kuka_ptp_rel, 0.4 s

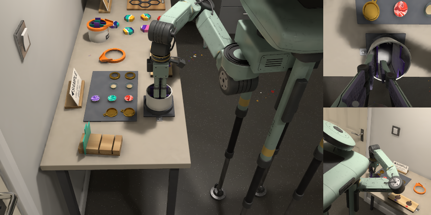R joints 83 104 -60 138 -58 98 -113, 496 -47 101, 0 0 -100, -11 -99 0, 12. Torso joints 596. Base. Camera 645 861 886, -12 -72 -69, -99 15 2

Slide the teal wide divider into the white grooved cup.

PTP_REL {A1 -0.92, A2 1.98, A3 2.66, A4 -2.92, A5 2.89, A6 1.52, A7 0.90}
GRIP(28.0)
